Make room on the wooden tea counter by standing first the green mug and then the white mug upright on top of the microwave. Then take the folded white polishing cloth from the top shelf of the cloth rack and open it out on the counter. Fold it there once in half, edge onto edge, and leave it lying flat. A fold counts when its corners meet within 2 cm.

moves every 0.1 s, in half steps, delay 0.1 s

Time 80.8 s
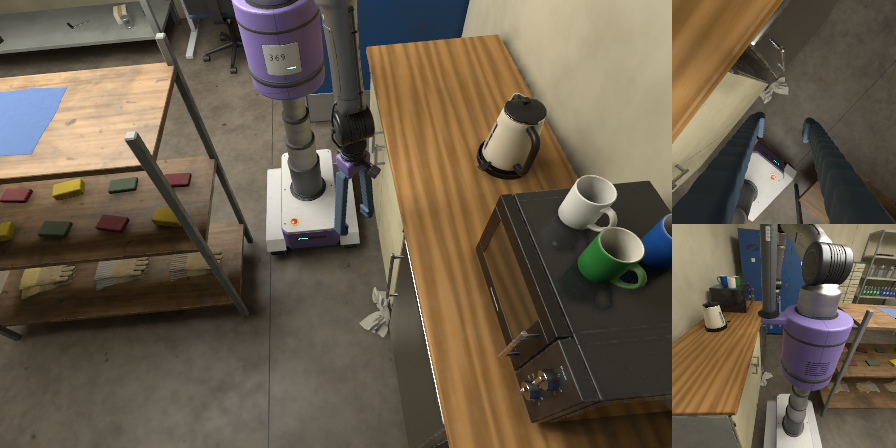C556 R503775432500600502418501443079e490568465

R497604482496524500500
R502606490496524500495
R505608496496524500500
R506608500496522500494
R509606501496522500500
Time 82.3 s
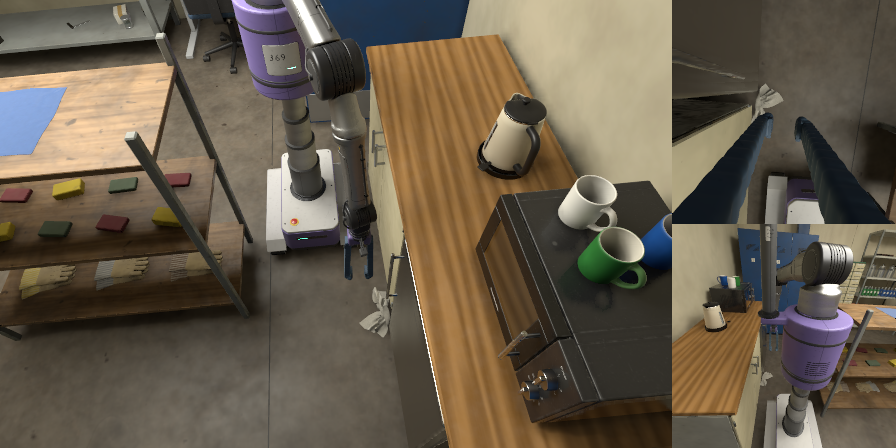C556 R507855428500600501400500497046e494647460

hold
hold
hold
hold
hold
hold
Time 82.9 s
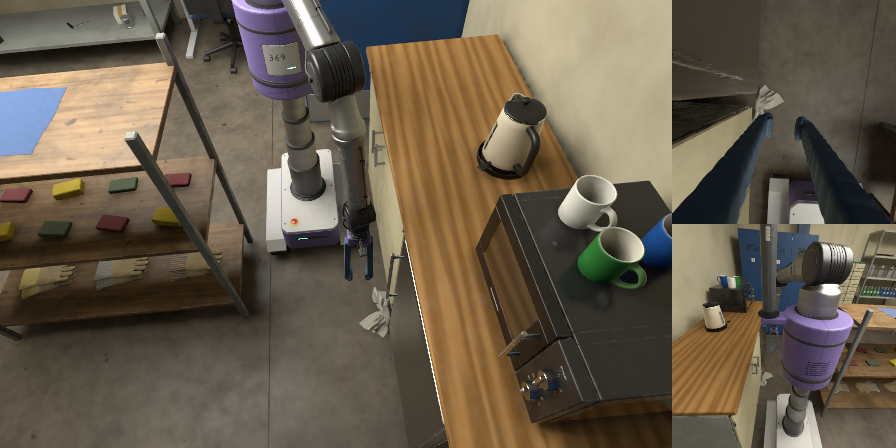C556 R507856428500600500400500498046e494648460

R500496500
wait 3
R501500502
R501506502e500510500
R500512500e500516500
R500518500e500522500
R500524500e500528500
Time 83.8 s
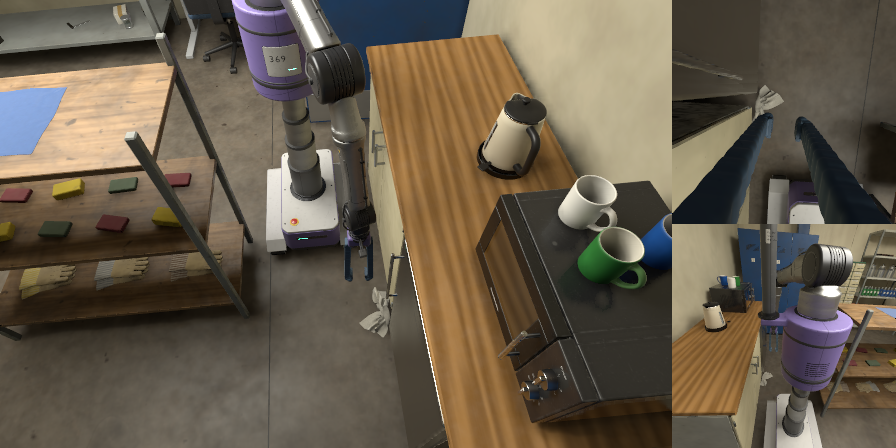C556 R507858428500600500400500498046e494651460

R499532503e500536500
R501536502e500540500
R500540500e498546501
R500544500e499550503
R500542500e498548501
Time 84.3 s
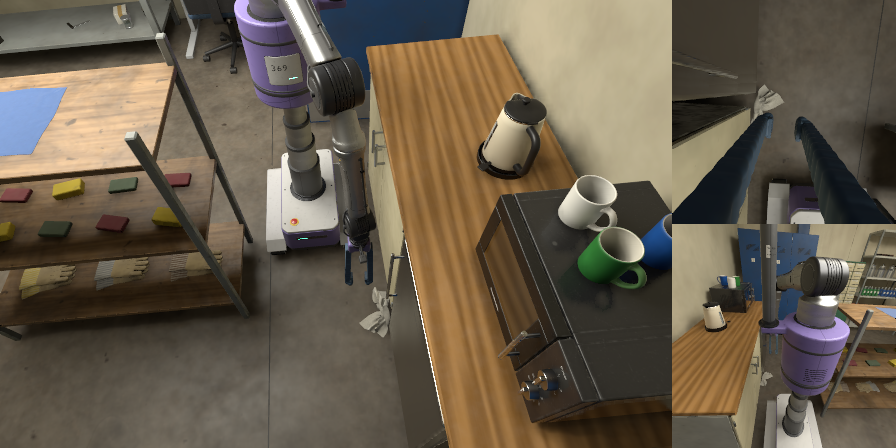C556 R507869428500600500400500498046e494663461

R499540503e500544500
R499538503e500540500
R501538502e500542500
R500538500e500542500
R500540500e500544500
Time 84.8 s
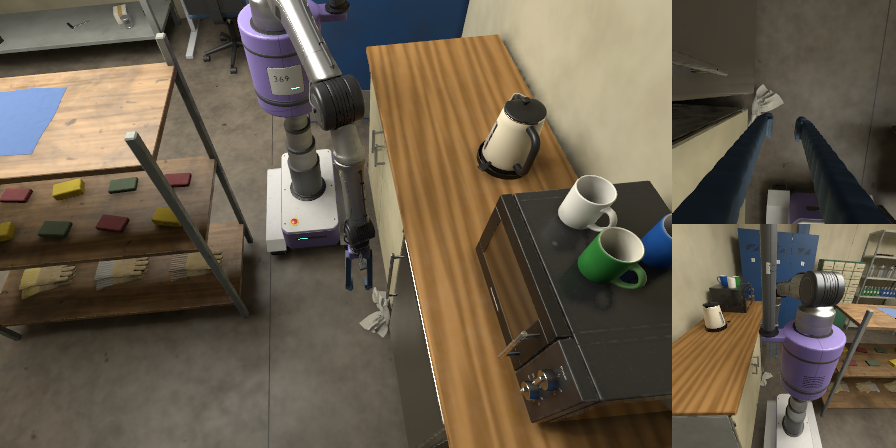C556 R507881428500600500400500498046e494674461

R500540500e500544500
R501540502e500544500
R499540503e500544500
R498540501e498544501
R500534500e497540499
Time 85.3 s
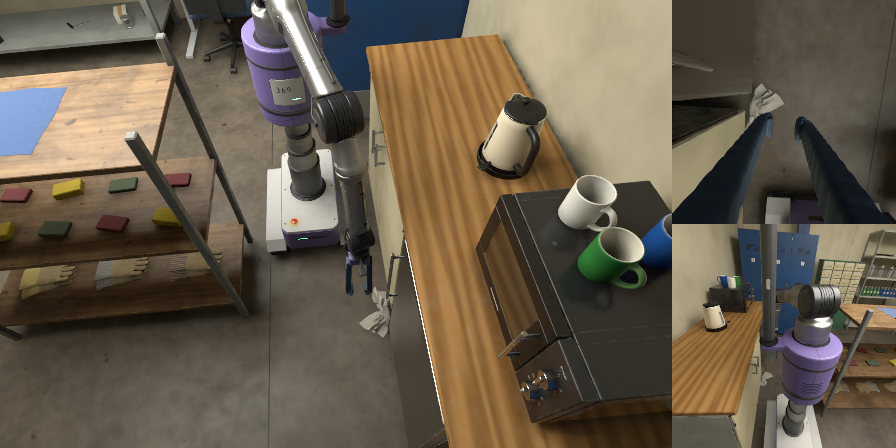C556 R507893428500600500400500498046e494686461

R500532500e500536500
R501534502e500540500
R500536500e500540500
R500536500e500540500
R499536503e500540500
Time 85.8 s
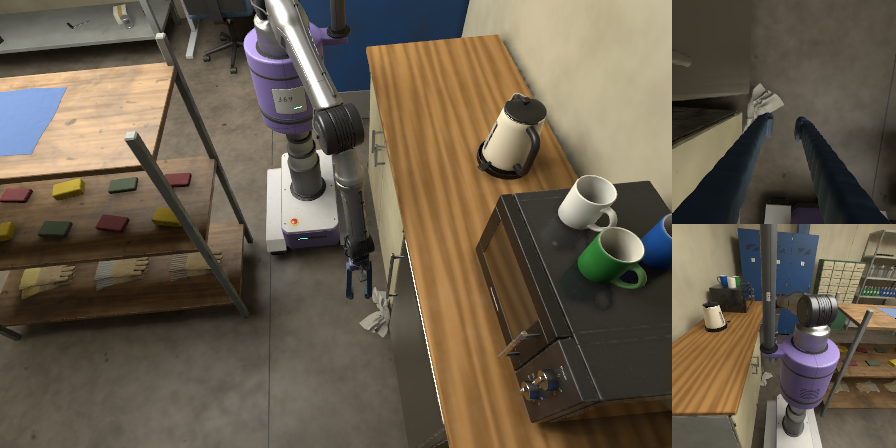C556 R507904428500600500400500498046e494697461

R500536500e500540500
R500540500e500544500
R500542500e500546500
R500542500e500546500
R500538500e500542500
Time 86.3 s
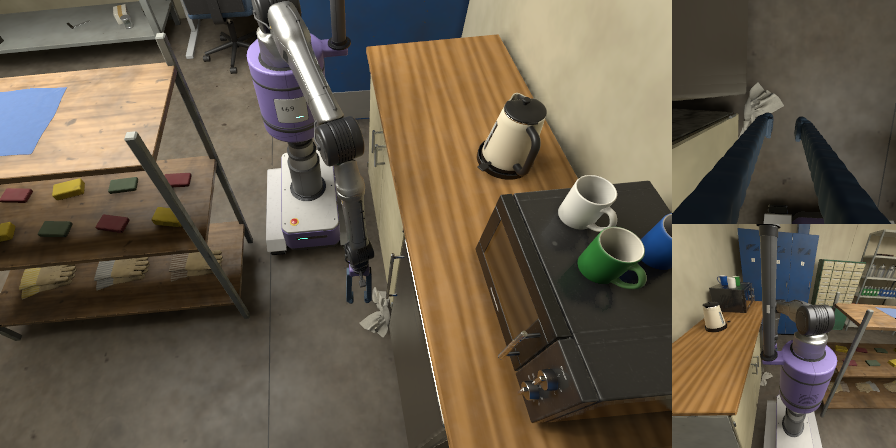C556 R507915428500600500400500498046e494709461

R501538502e500542500
R500540500e500544500
R500542500e498546501
R500536500e500540500
R500534500e500538500
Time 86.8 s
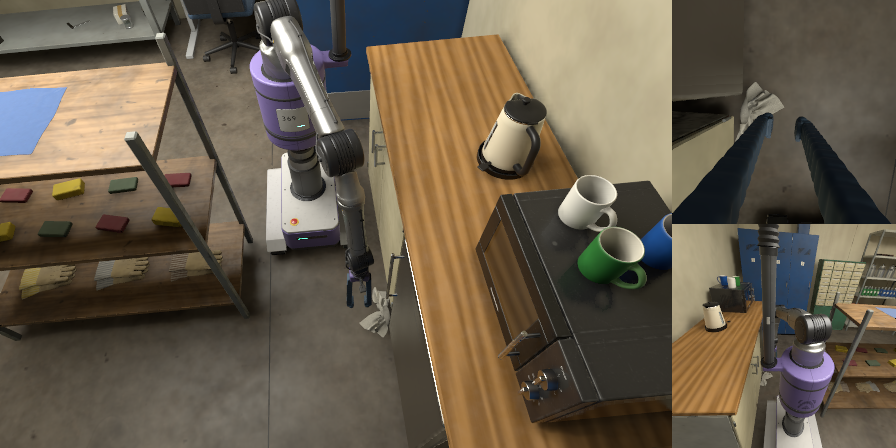C556 R507927428500600500400500498046e494720461

R499536503e500540500
R499536503e500540500
R500534500e500538500
R502536499e500540500
R500540500e500544500
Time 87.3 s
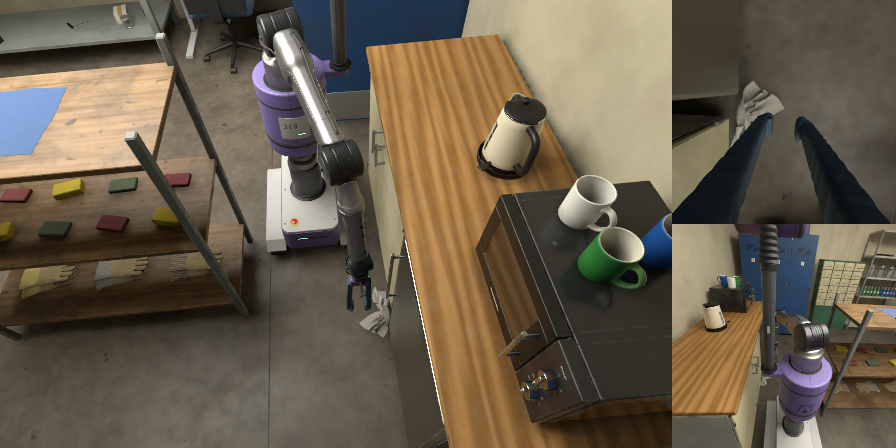C556 R507938428500600500400500498046e494731461

R500542500e498546501
R500538500e498542501
R500532500e500536500
R500532500e499536498
R500532500e499534498
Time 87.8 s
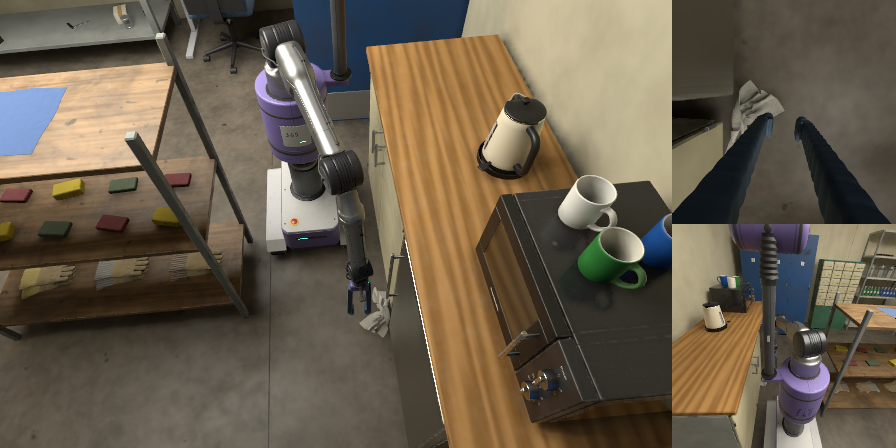C556 R507949428500600500400500498046e494742461

R498526501e499530498
R500518500e499522498
R502510499
R501506502e500512500
hold
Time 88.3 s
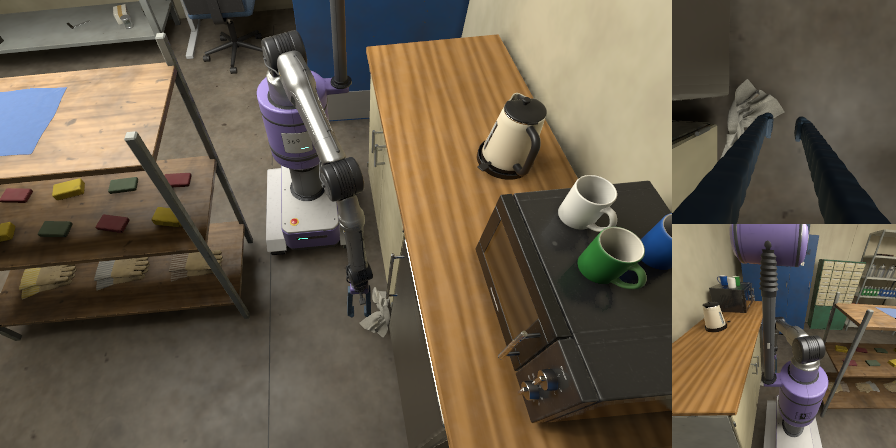C556 R507955428500600500400500498046e495747460

R498500501
hold
R500498500
hold
R502500499
R506506500500498500500
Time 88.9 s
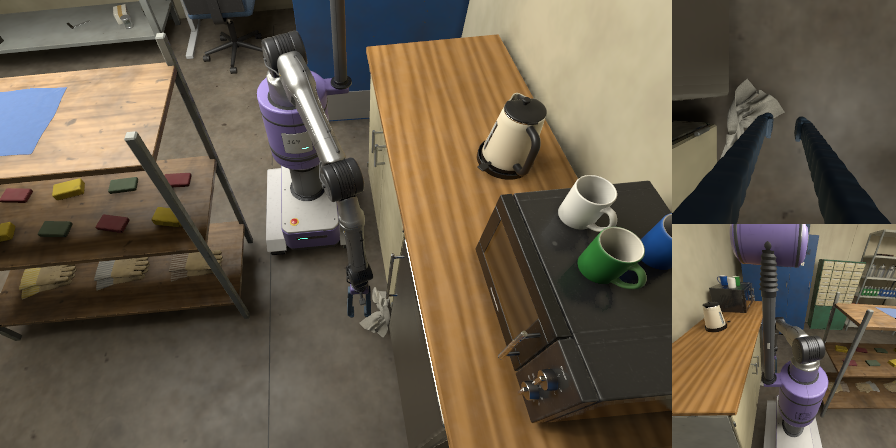C556 R507956428500600500400500498046e494748461

R514516498500494500500
R526530496500492500500
R534544494500490500500
R540552492497488499500
R538554493497488499500
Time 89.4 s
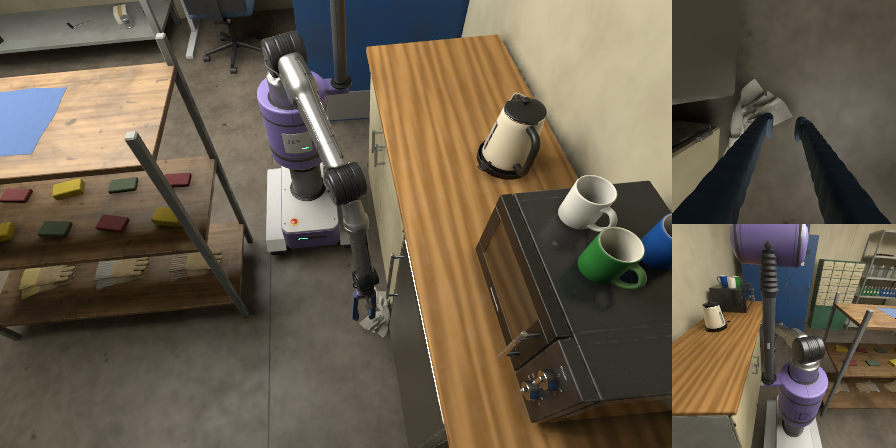C556 R515965426499600501400499490046e498761466

R530550494497492499500
R518540497497496497500
R508528499
R504516500
R502506499
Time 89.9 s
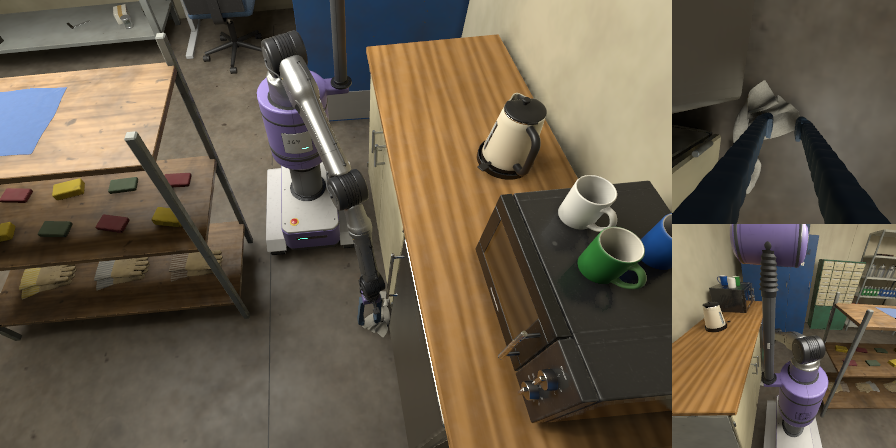C556 R519976426500600501401500486046e498774471

hold
hold
hold
R500498500
R500500500
R501504502
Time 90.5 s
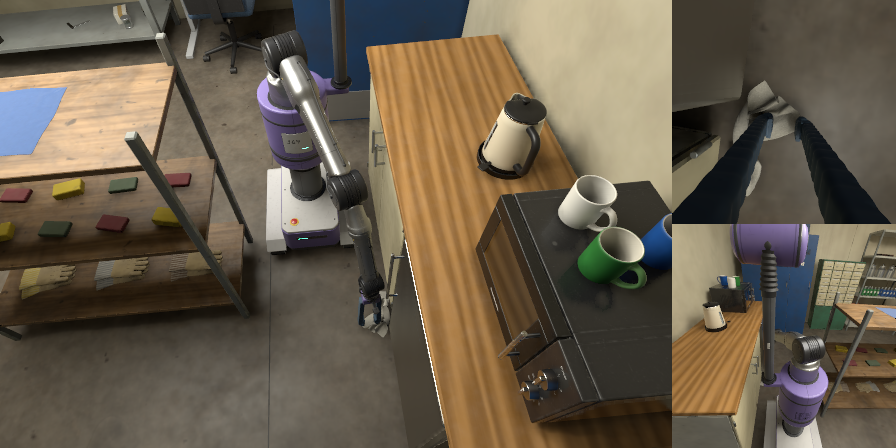C556 R519976426500600500401500486046e498775471

R500504500
R500504500
R500504500
R500504500
R502502499
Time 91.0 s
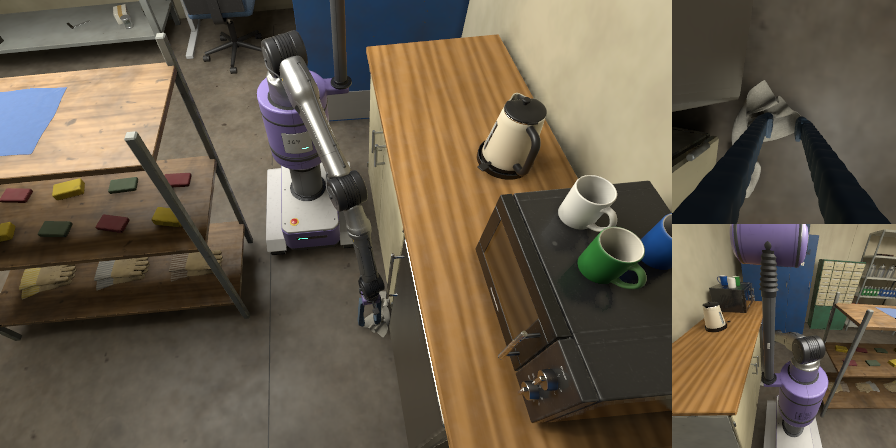C556 R519978426500600500401500486046e498778473

R500502500
R500496500
R500496500
hold
hold
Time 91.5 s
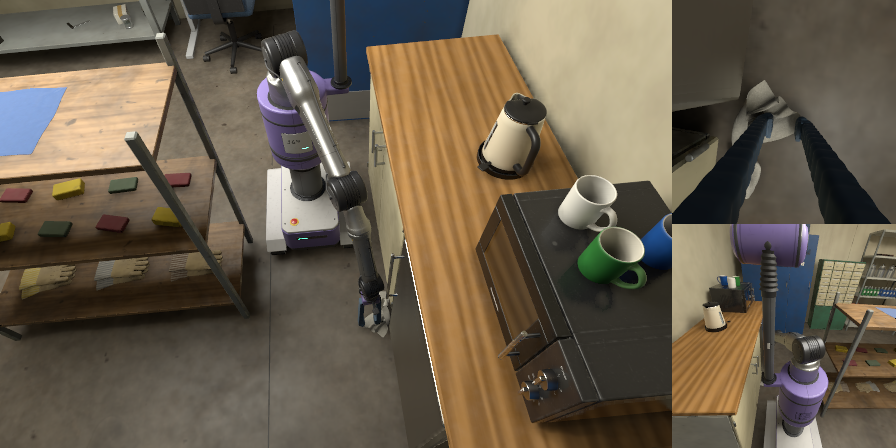C556 R520979426500600500401500486046e498778473

hold
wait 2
R500500500
R500502500500500500490
R498502501500500500490
R499502503501500502490
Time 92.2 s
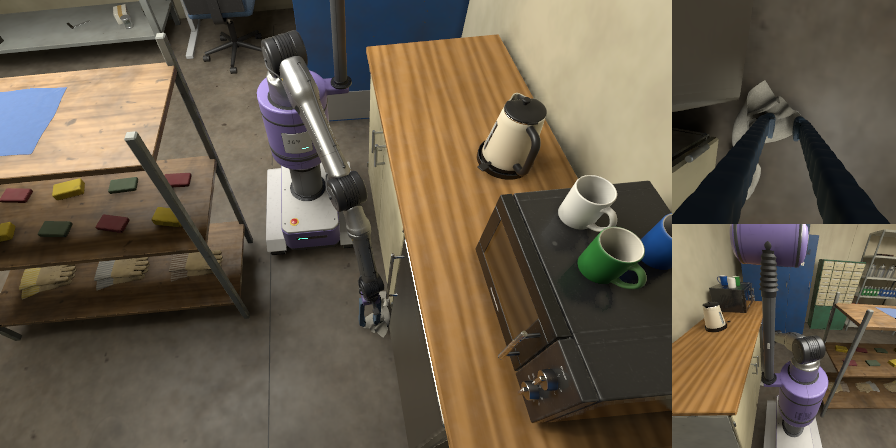C556 R520979425501600500401501486036e497778473

R499502503501500502490
R496502502501500502492
hold
R497502503500500500492
hold
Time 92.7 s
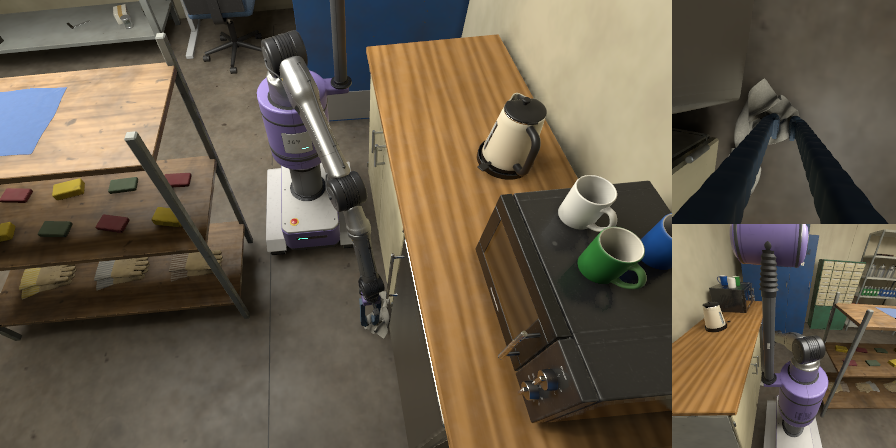C556 R520979425501600500401501486013e497778473

R497502503501500502494
hold
R495502504501500502495
hold
R497502503
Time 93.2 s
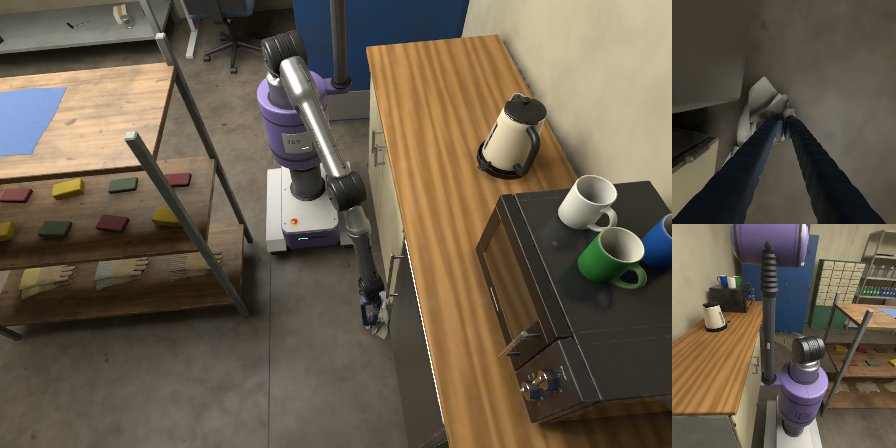C556 R520979425501600500401501486002e497778473

hold
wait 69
R497500503
R493490505
R491476504
R487452501
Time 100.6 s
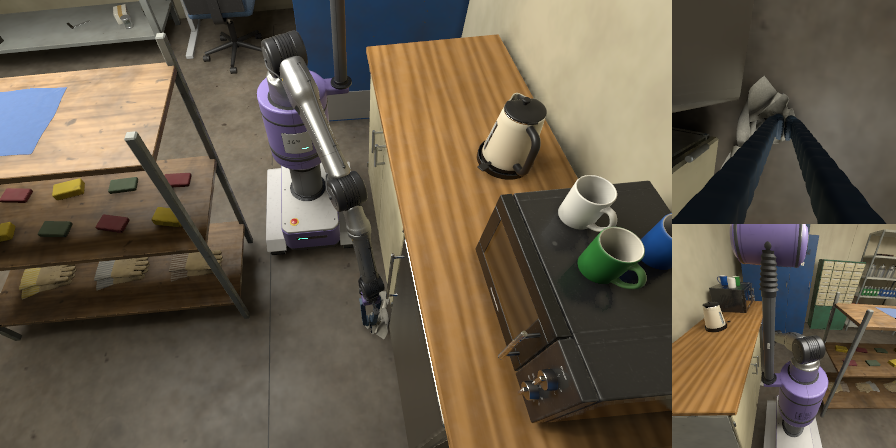C556 R519978426500600500401500486002e498775471

R484434502
R480422504
R480418504
R480418504
R479418502
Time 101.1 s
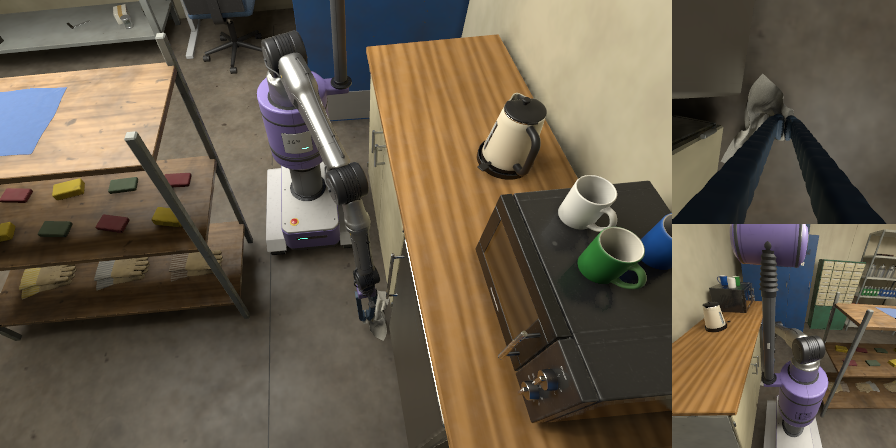C556 R514959426501600498401501486002e498750463

R481418501
R484416502503498501500
R485408506503482501500
R487398505503462501500
R489392505503454503500
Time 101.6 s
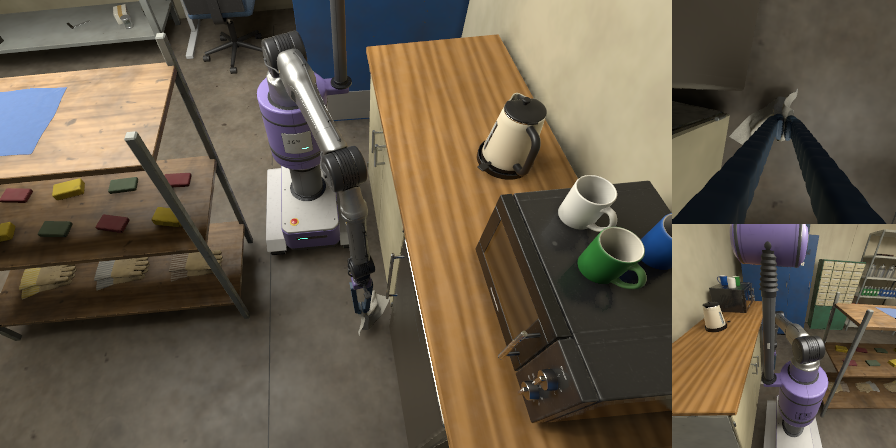C556 R509936427501600498403501476002e496724458

R491390504503452503500
R491388504503450503500
R492386506503450501500
R492388506503450501500
R492388506503452501500
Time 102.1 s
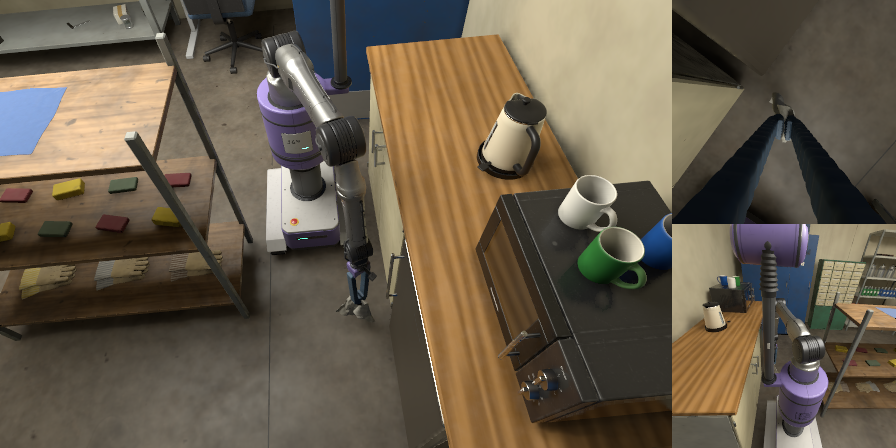C556 R507906428501600498424499435002e494694460

R492388506505452502500
R492386506505450502500
R492388506503450501500
R492388506503452501500
R492388508503452501500
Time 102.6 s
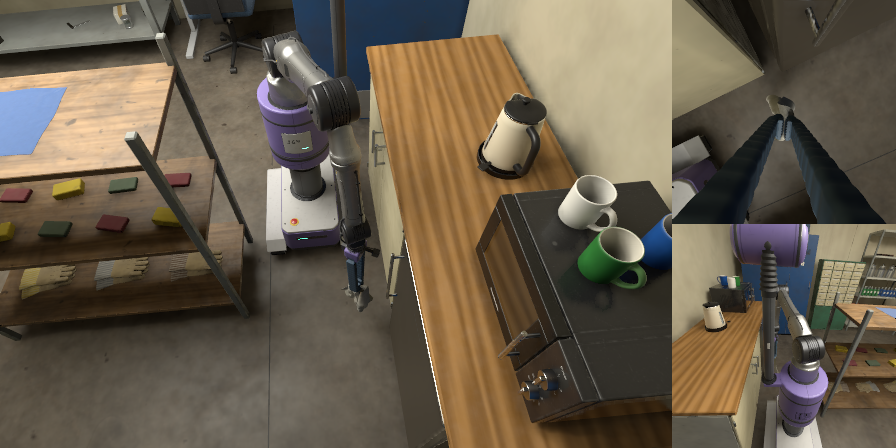C556 R504876430501600499461499408002e490666466

R493388509503450501500
R494390518503450501500
R495394524503448501500
R498400531503448501500
R501406539503448501500
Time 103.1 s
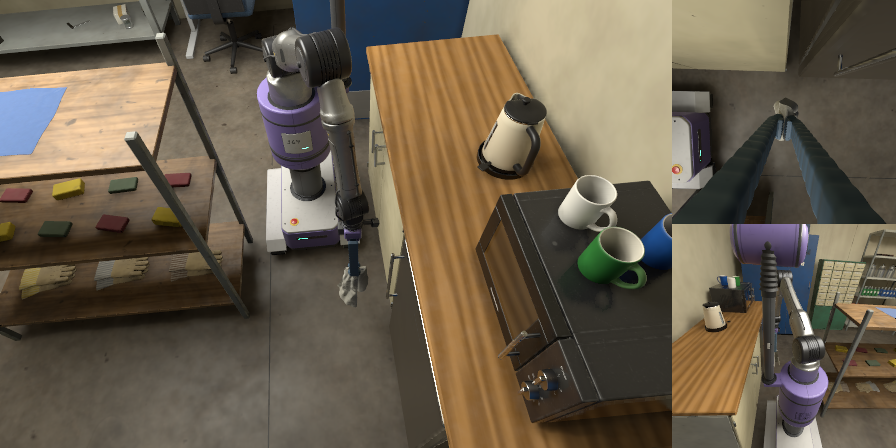C556 R503847434501600499509499400002e486640479

R502414547503448501500
R504420552503448501500
R506428556503448501500
R508434562503450501500
R509438568504450500500
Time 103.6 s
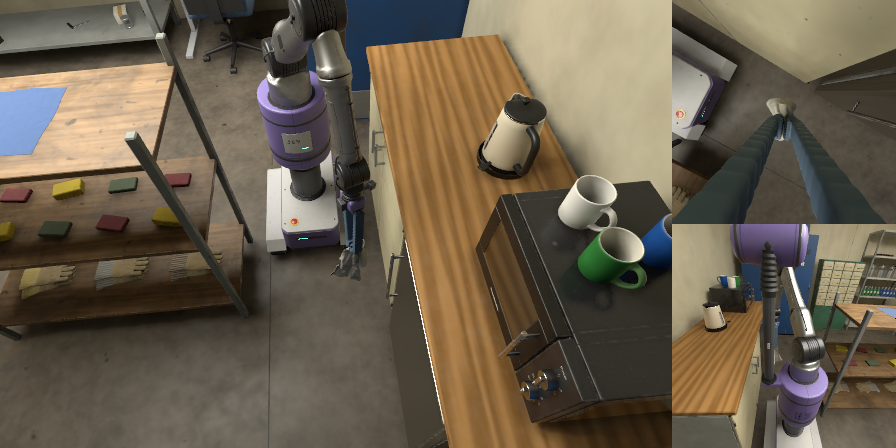C556 R504825448500600498555498417002e485621495

R511442573504448500500
R513448579503448501500
R514450585503448501500
R515452589504448500500
R516456591504448500500
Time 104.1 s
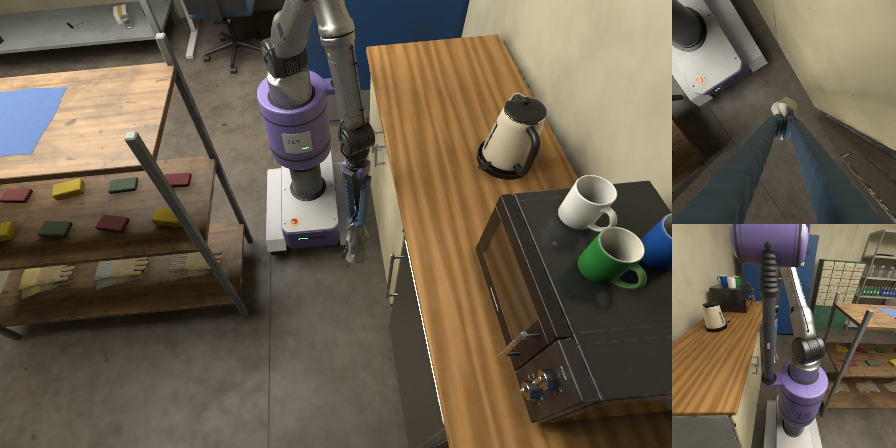C556 R508811469500600498588499453002e486606514

R516458591504450500500
R515456589504450498500
R514460581504454498500
R511468569504462500500
R509478548504474500500
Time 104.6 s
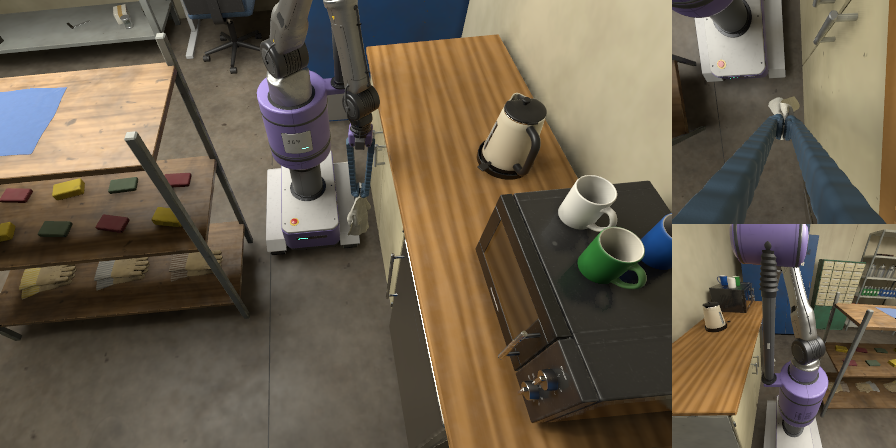C556 R512800493500600498600500497002e486595532

R505486528504484500500
R503492512
R502496504
hold
hold
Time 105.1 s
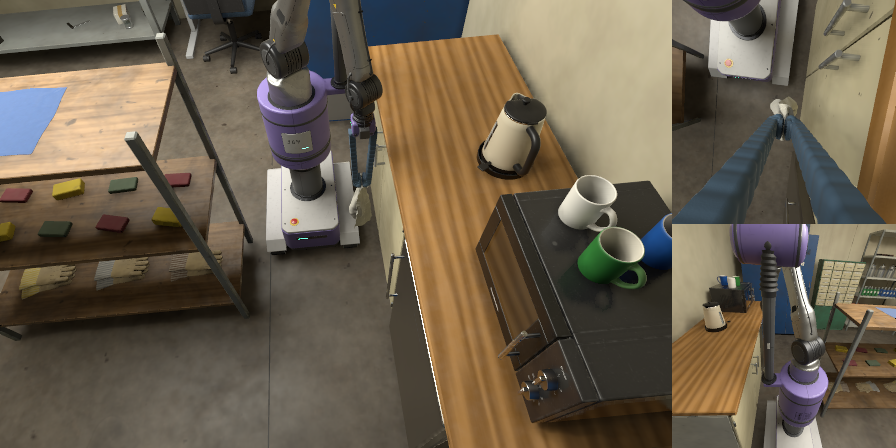C556 R513798499500600500600500508002e486594535

hold
hold
hold
hold
hold
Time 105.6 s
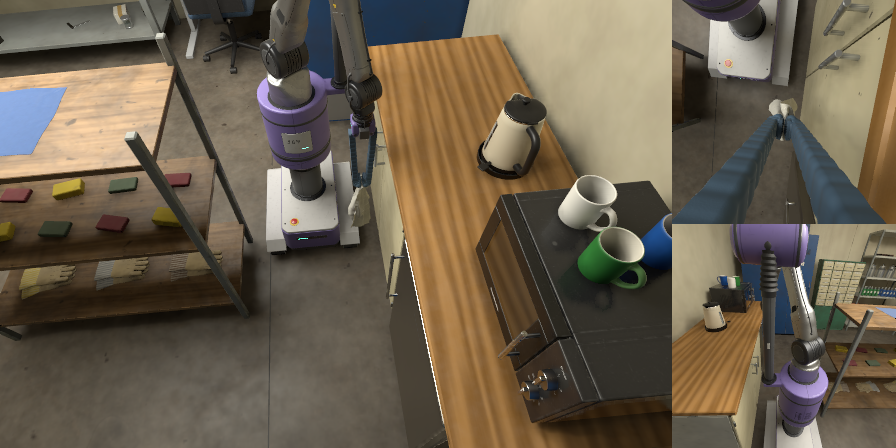C556 R513798499500600500600500507002e486594535

hold
hold
hold
hold
hold
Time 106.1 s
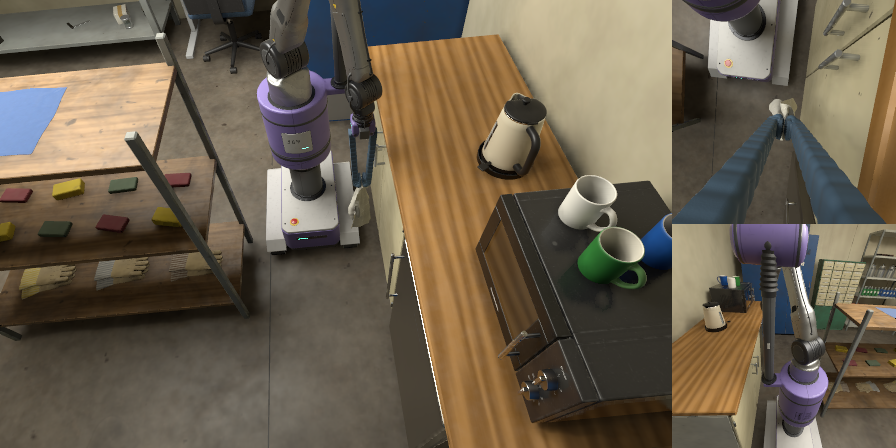C556 R513798499500600500600500507002e486594535

hold
hold
hold
hold
hold
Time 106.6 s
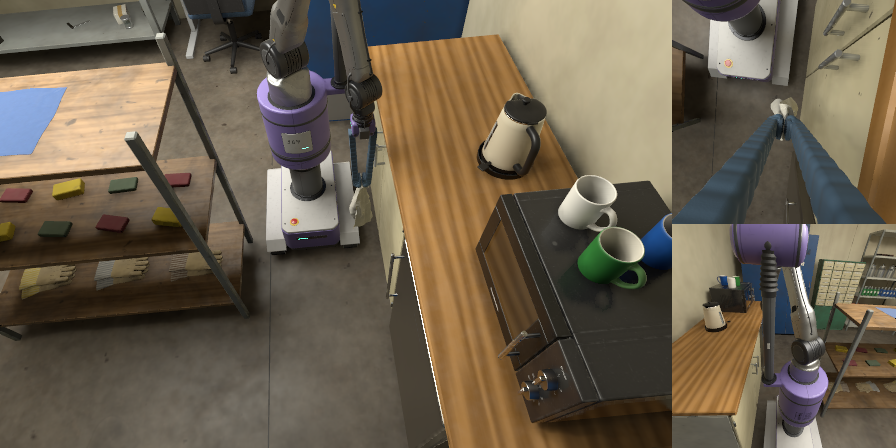C556 R513798499500600500600500507002e486594535

hold
R500496500
R500490500e497492499
R498480501e499482498
R499468503e501470497
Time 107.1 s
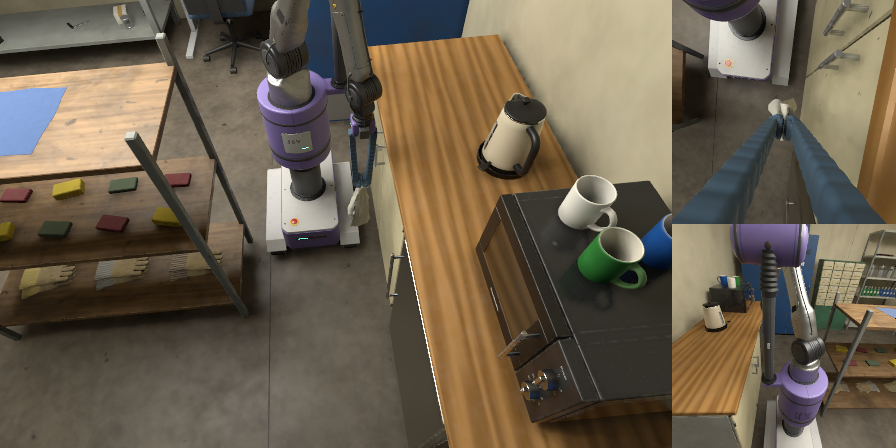C556 R513797498500600500600500507002e486592535

R501460502e501462497
R501452502e497456503
R500446500e492454508
R498450501e495458504
R500458500e499460498
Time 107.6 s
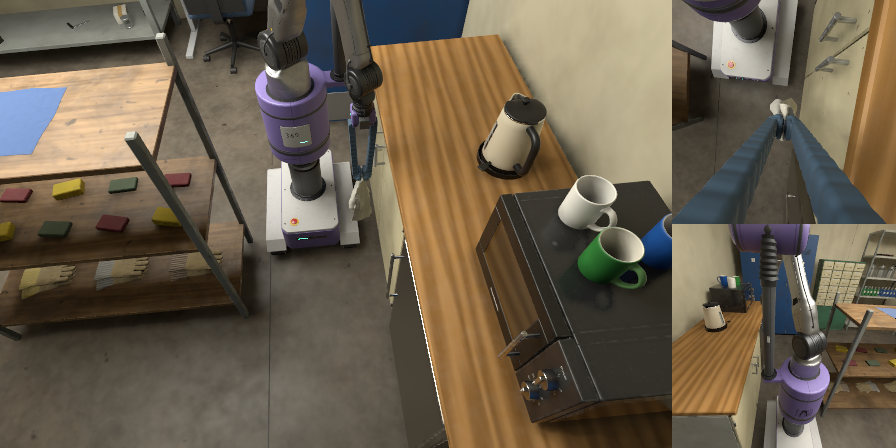C556 R513784499500600500600500507002e484580536

R500460500e501462497
R501460502e501462497
R501458502e500460500
R500460500e501462497
R498458501e499460498
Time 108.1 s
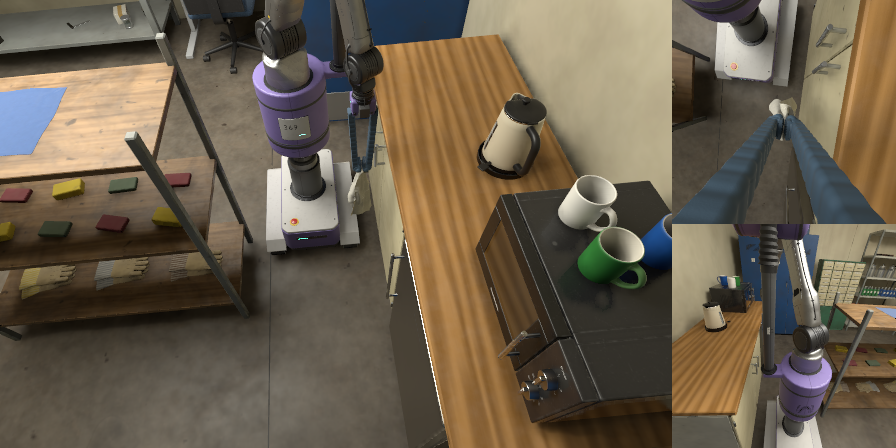C556 R513774499500600500600500507002e485570536

R500460500e501462497
R501458502e499460498
R501458502e500460500
R500460500e501462497
R500458500e499462498
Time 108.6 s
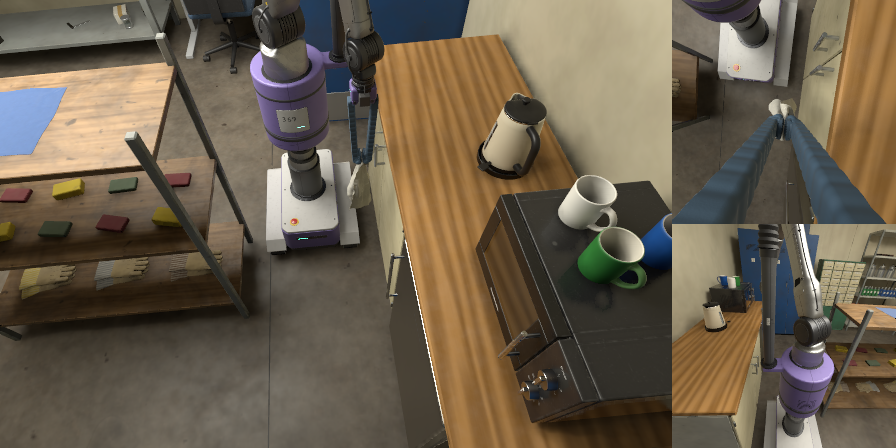C556 R513763499500600500600500507002e485559536

R500460500e499462498
R499460503e501462497
R501460502e501460497
R500458500e501460497
R498464501e504464494
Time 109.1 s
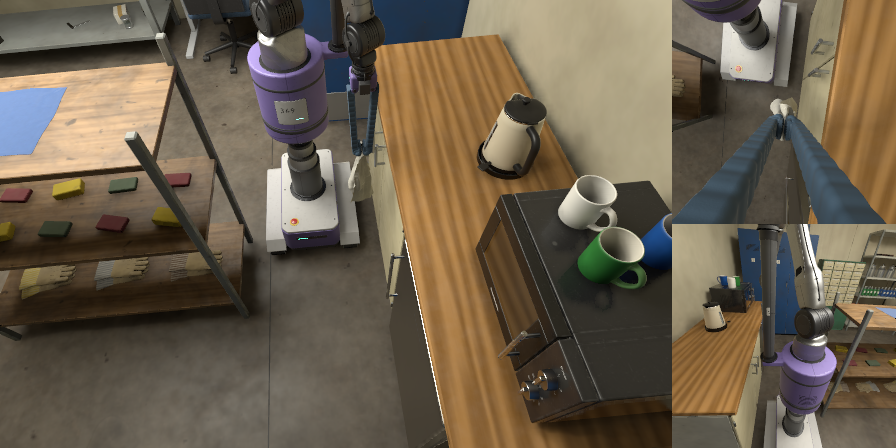C556 R513752499500600500600500507002e485548536

R498474501e506470489
R501484502e505482491
R501492502
hold
hold
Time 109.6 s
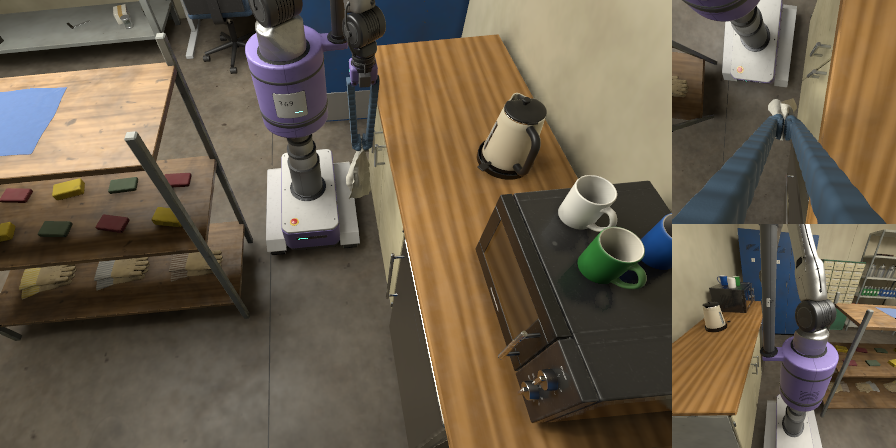C556 R513748499500600500600500507002e486544534

hold
hold
hold
hold
hold
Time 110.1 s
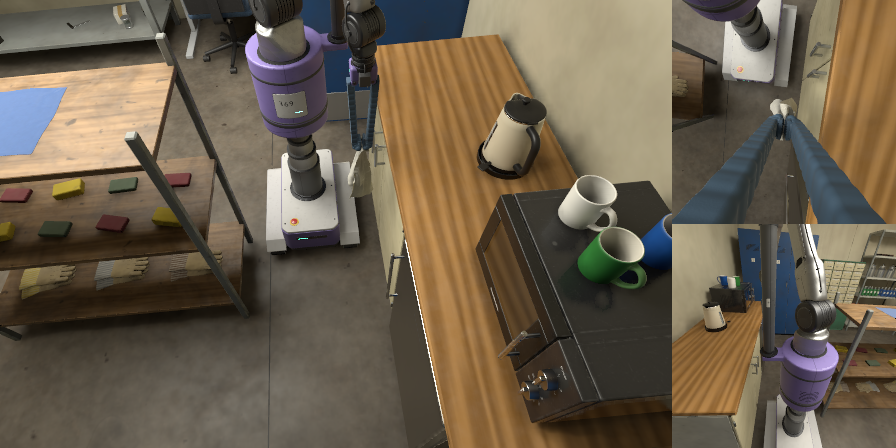C556 R513748499500600500600500507002e486544535

hold
hold
hold
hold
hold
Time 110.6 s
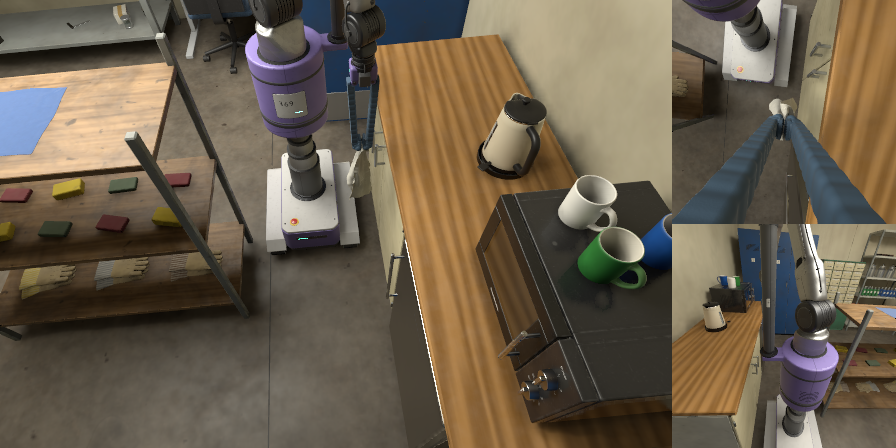C556 R513748499500600500600500507002e486544535

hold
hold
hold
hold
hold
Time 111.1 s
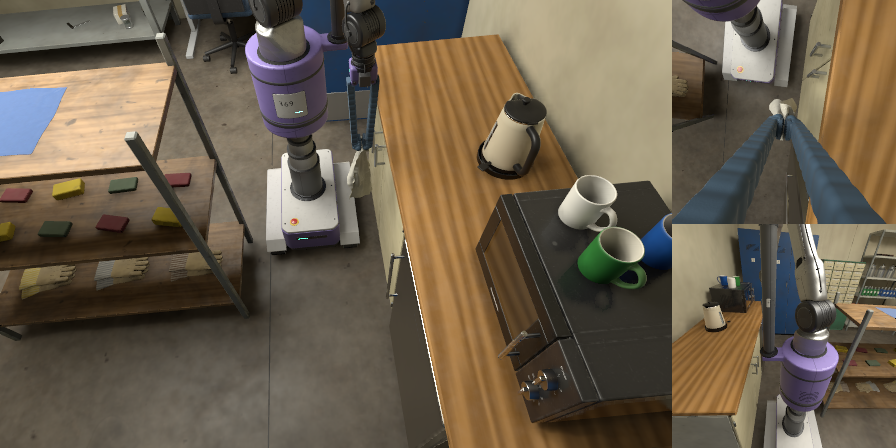C556 R513748499500600500600500507002e486544535

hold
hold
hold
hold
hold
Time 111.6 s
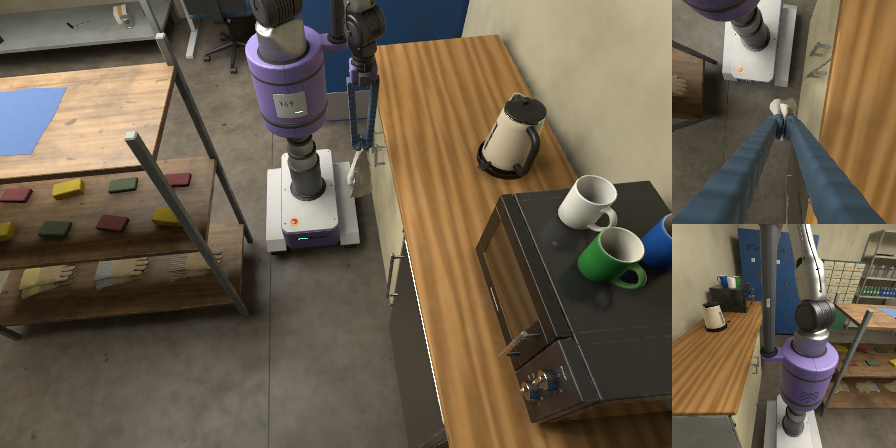C556 R513748499500600500600500507002e486544535

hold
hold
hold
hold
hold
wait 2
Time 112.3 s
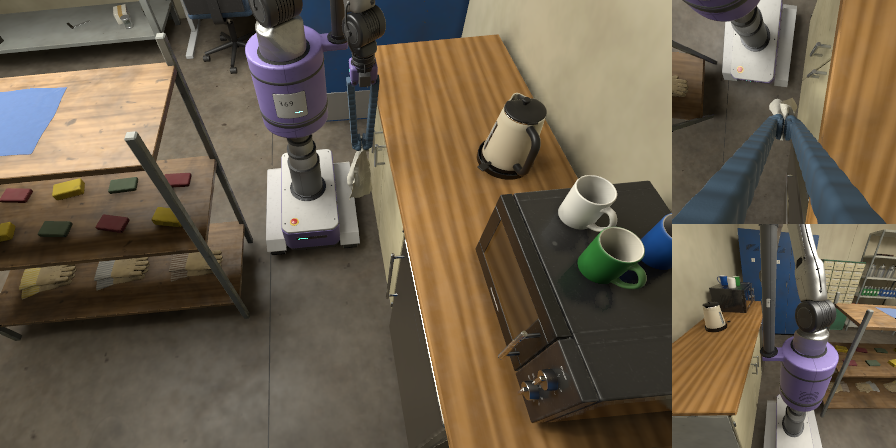C556 R513748499500600500600500507002e486544535

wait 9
R510498502
R523500503
R543500504
R556500505
R563502506501498497500
